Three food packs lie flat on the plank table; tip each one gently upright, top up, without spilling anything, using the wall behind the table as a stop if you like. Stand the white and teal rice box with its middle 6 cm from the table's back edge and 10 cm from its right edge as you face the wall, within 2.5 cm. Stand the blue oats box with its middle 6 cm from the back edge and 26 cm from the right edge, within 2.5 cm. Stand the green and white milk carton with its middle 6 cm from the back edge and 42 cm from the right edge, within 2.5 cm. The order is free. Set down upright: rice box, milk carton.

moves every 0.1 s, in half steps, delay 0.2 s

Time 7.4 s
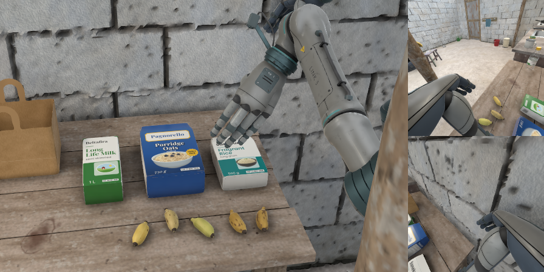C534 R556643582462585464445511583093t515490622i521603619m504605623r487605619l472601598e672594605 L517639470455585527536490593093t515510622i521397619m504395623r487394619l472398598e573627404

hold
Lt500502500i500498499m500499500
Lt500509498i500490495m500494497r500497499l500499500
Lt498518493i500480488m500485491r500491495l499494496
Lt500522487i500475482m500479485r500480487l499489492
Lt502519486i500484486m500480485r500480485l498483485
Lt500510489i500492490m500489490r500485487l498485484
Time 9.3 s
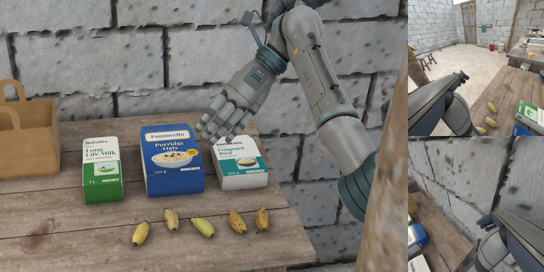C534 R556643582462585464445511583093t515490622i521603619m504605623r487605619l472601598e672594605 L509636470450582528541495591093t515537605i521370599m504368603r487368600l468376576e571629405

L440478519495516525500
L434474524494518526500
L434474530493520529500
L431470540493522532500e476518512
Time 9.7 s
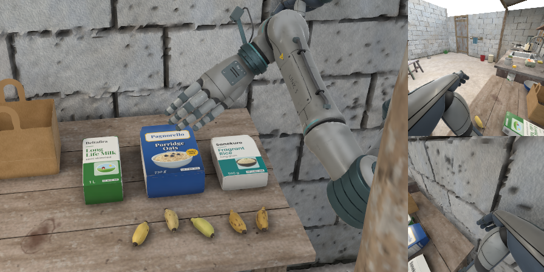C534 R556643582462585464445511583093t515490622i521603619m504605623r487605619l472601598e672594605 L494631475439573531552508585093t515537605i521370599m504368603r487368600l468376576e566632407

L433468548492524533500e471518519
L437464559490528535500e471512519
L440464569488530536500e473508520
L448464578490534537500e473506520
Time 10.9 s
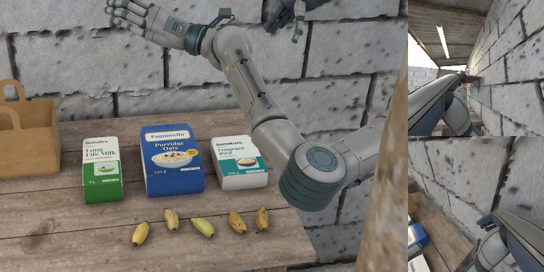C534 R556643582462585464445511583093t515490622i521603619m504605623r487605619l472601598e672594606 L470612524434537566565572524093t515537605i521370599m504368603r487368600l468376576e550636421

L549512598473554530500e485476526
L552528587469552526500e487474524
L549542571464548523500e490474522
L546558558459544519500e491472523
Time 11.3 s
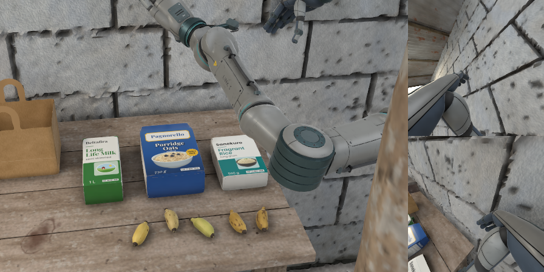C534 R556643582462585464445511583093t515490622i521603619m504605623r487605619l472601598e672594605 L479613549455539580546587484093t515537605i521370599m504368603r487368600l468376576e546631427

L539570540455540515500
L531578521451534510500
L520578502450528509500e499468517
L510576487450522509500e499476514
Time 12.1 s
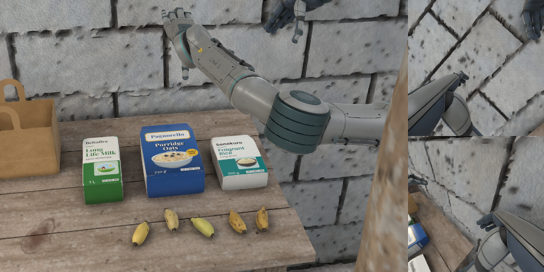C534 R556643582462585464445511583093t515490622i521603619m504605623r487605619l472601598e672594605 L491645555479583552510554417093t515537605i521370599m504368603r487368600l468376576e544619436

L480540449459500504500
L480532449464498504500
L483524455471498503500
L484518459476498502500e503492503
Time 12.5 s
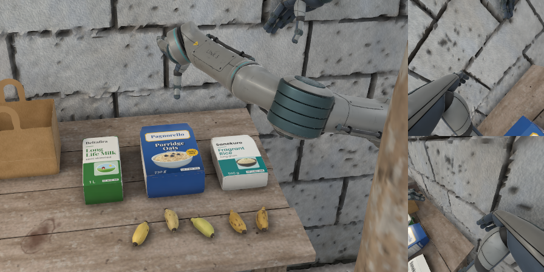C534 R556643582462585464445511583093t515490622i521603619m504605623r487605619l472601598e672594605 L487656544477594524508526404093t515537605i521370599m504368603r487368600l468376576e545613438

L487512469480496501500e501494504
L492508478486496502500
L495504488493498501500
hold
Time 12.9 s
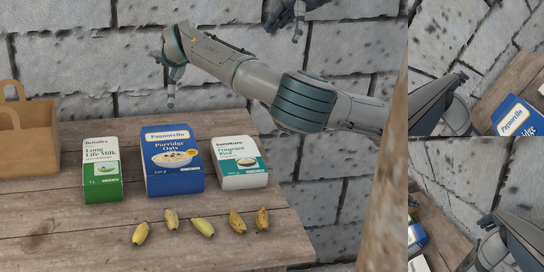C534 R556643582462585464445511583093t515490622i521603619m504605623r487605619l472601598e672594605 L484660535476597507510510401093t515537605i521370599m504368603r487368600l468376576e546611438

hold
L498500501t500499500i500501501m500502501r500502501l500501502
L498506507493500498500t500491507i500512511m500512511r500513511l503509512
L499512514485500497500t500489510
L497520524476500497500t500488509i500511510m500512510r500511510l503510511
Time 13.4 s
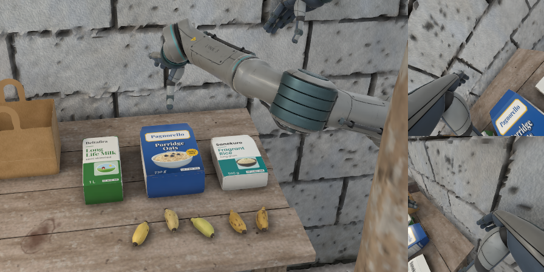C534 R556643582462585464445511583093t515490622i521603619m504605623r487605619l472601598e672594605 L483660534476597505510508401093t515537605i521370599m504368603r487368600l468376576e546610438

L493524529472500495500t500490506i500512509m500513509r500512508l501511510
L493528532469502495500t500489505i500513508m500513508r500513508l501511509
L493528532469502495500i500514508m500512508r500514507l500511508
L494530534469500495500i500514506m500512504r500511504l500510506
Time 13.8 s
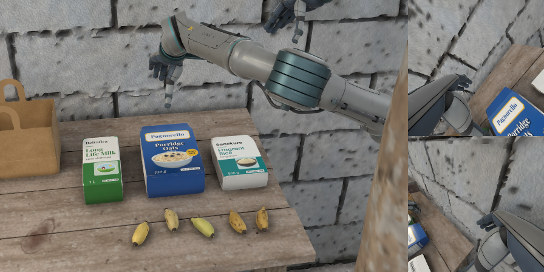C534 R556643582462585464445511583093t515490622i521603619m504605623r487605619l472601598e672594605 L482664538479597490510492401093t515524615i521384612m504383615r487383612l471388590e544605451

L494532534469500495500t500497501i500511504m500512502r500510502l500510506
L494536534469500495500t500497501i500509503m500512500r500513501l500506504
L495540531471500496500t500492502i500509502m500511500r500511500
L496544529471500496500t500488502i500502501m500505500r500504500l500502501
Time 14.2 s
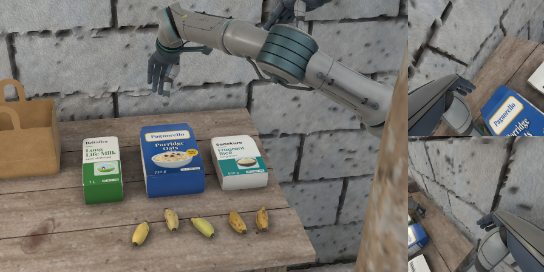C534 R556643582462585464445511583093t515490622i521603619m504605623r487605619l472601598e672594605 L481671545484592465508466406093t515515620i521402621m504400623r487400620l472403601e542606476

L496548527473500496500t500489501i500503501m500504500r500503500l501503502
L497552524479500497500t500490500i500502500l501504502
L496554519483500499500t500496501i500502500m500502500
L496550514487500500500t500483500i500510501m500506500l500502501
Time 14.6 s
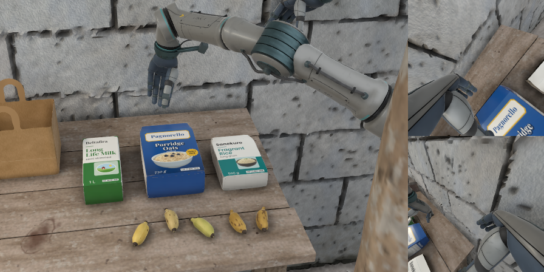C534 R556643582462585464445511583093t515490622i521603619m504605623r487605619l472601598e672594605 L480680549487585448507449414081t515504622i521407622m504408623r487407620l472406602e542613491

L498542510492500499500t500496500i500503500m500501500
L500530506494500500500t500486499i500507501m500504500
L500518503t500504500i500495500m500498500
Lt500504500m500498500
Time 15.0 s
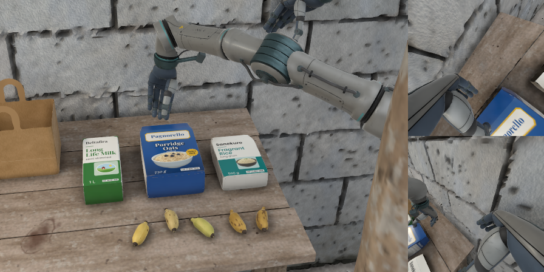C534 R556643582462585464445511583093t515490622i521603619m504605623r487605619l472601598e672594605 L480690552488579440506440420062t515491622i521415623m504412623r488409620l472409603e543624502

hold
hold
hold
L500504497498500501500
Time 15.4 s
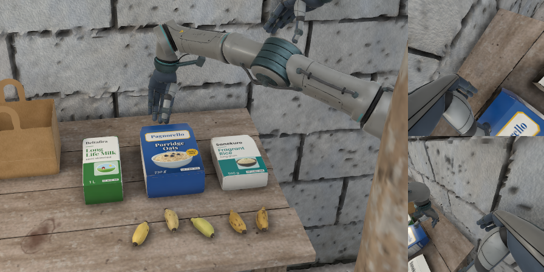C534 R556643582462585464445511583093t515490622i521603619m504605623r487605619l472601598e672594605 L480692553488578439506439421068t515494622i521410623m504410623r488409620l472409604e544626503

L502510490496500501500
L503518482492498499500
L503522476489498499500
L505522475487498500500
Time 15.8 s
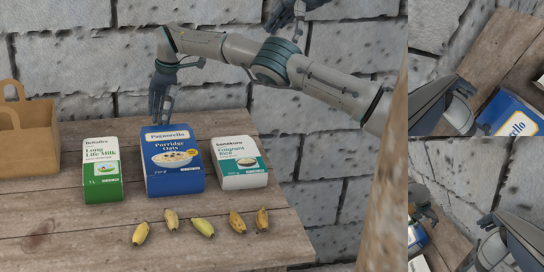C534 R556643582462585464445511583093t515490622i521603619m504605623r487605619l472601598e672594605 L480694551488577437507438422070t515495622i521410623m504410623r488409620l472409604e544626503

L507516471486498502500
L507508468484498500500
L507504468484498500500
L505504469484498500500
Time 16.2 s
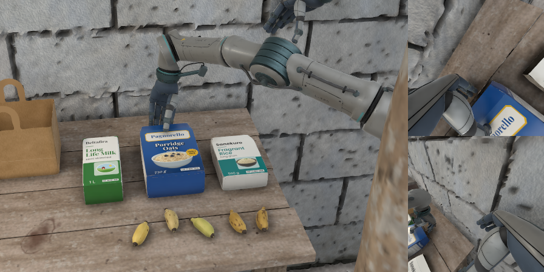C534 R556643582462585464445511583093t515490622i521603619m504605623r487605619l472601598e672594605 L481698545489570430508430429070t515495622i521410623m504410623r488409620l472409604e543626502

L504502473487498500500
L504500481492498499500
L504500489496498501500
hold
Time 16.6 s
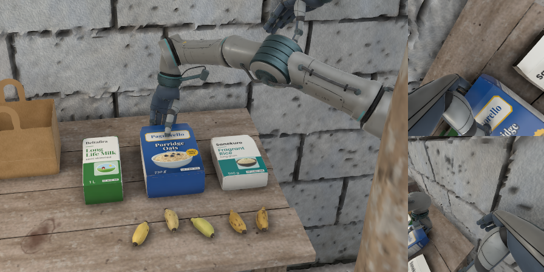C534 R556643582462585464445511583093t515490622i521603619m504605623r487605619l472601598e672594605 L482698539490562423509423437070t515495622i521410623m504410623r488409620l472409604e543624502

L499500498
L499500498499500498500
hold
hold
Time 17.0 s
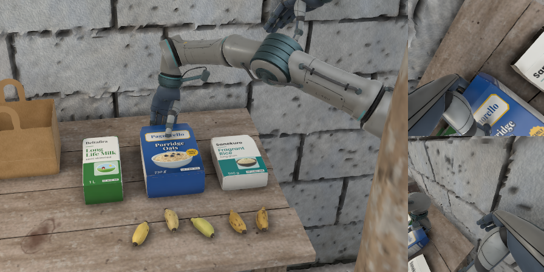C534 R556643582462585464445511583093t515490622i521603619m504605623r487605619l472601598e672594605 L483698538490561422510422438070t515495622i521410623m504410623r488409620l472409604e543623501

Lt500494500i500505500m500505500r500503500l500504501
hold
Li500506500m500505500r500503500l500503501
Lt500501500i500507500m500505500r500503500l500499500
Lt500503500i500507500m500505500r500504500
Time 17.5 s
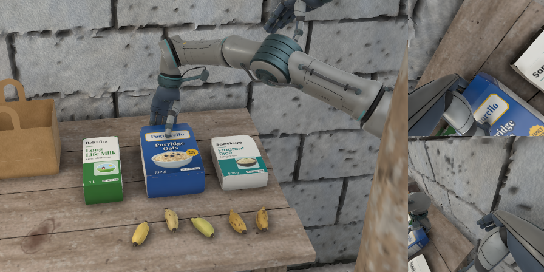C534 R556643582462585464445511583093t515490622i521603619m504605623r487605619l472601598e672594605 L483698537490561422510422438063t515491622i521414623m504414623r488411620l472412604e543624502

Li500507500m500505500l500501501
Li500506500m500505500r500504500l500503501
Li500505500m500505500r500504500l500504501
Li500505500m500505500r500504500l500504501
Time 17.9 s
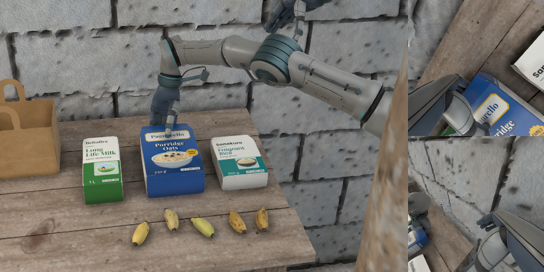C534 R556643582462585464445511583093t515490622i521603619m504605623r487605619l472601598e672594605 L483698537490561422510422438057t515493622i521421623m504419623r488415620l472412604e543624502

Li500504500m500505500r500505500l500504501
Li500504500m500505500r500505500l500501500
Li500503500m500505500r500505500l500501500
Li500503500m500505500r500506500l500501500
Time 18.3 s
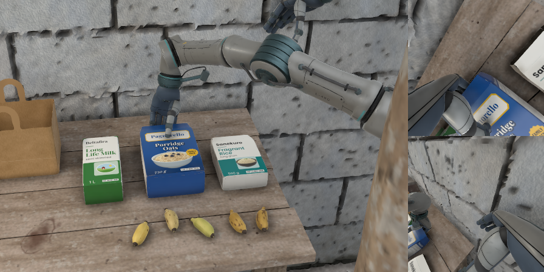C534 R556643582462585464445511583093t515490622i521603619m504605623r487605619l472601598e672594605 L483698537490561422510422438052t515494622i521428623m504425623r488420620l472417606e543624502

Li500503500m500505500r500506500l500499500
Li500503500m500505500r500506500l500500501
Li500503500m500505500r500506500l500501501
Li500504500m500505500r500506500
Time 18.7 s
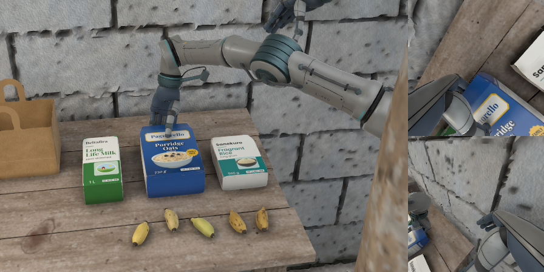C534 R556643582462585464445511583093t515490622i521603619m504605623r487605619l472601598e672594605 L483698537490561422510422438047t515494622i521432623m504431623r488427620l472418606e543624502

Lm500505500r500506500l500504501
Li500504500m500505500r500506500l500505501
Li500504500m500505500r500506500l500505501
Li500504500m500505500r500506500l500505501
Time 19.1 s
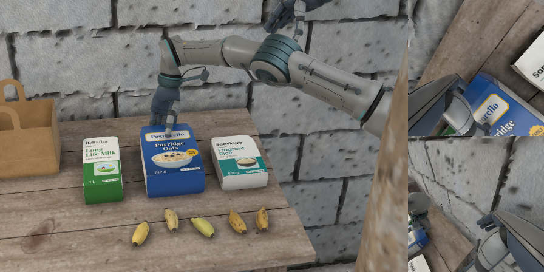C534 R556643582462585464445511583093t515490622i521603619m504605623r487605619l472601598e672594605 L483698537490561422510422438042t515494622i521436623m504438623r488434620l472419607e543624502

Li500504499m500505500r500506500l500506500
Li500505499m500505500r500506500l500505500
Lm500505500r500506499l500505500
Li500499500r500505499l500507500
